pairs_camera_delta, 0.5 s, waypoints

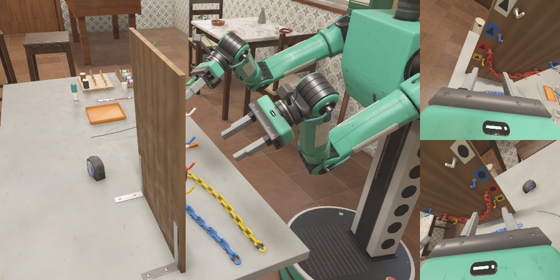R -75 -125 1001, -69 70 -21, -39 -11 92, 55. L 51 10 781, -85 52 9, -37 -72 59, 55. Base. Camera 713, 4 -86 -51

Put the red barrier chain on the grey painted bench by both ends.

R: position x=-79 y=+76 z=-36 rotation rx=-0.3 ry=-0.8 rz=-0.4 | L: position x=-103 y=+57 z=-5 rotation rx=+0.5 ry=-1.4 rz=-1.8 | base forward=+0 left=+0 turn_left=+0.0
